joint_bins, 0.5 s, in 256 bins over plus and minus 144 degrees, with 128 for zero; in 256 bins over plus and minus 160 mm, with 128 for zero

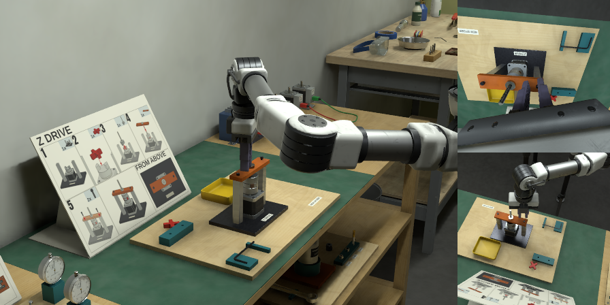R joints -53 95 82 101 84 96 114, 748 19 177, 1 0 -100, -31 95 -1, 17. Torso joints 635. Base. Camera 24 1317 761, 48 -81 -35, -86 -51 0

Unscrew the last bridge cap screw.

128 127 128 125 129 128 157 39 128 128 128 128
